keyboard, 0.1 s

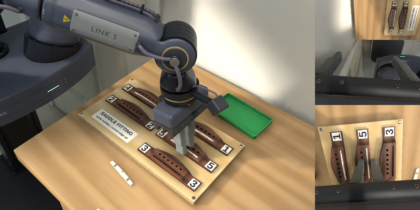R 56 527 427, 12 99 -11, -67 0 -74, 15. L 0 254 737, 0 100 0, -72 0 -69, 110. Camera 1383, 0 70 72, 100 0 0

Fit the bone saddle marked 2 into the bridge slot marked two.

R> x15
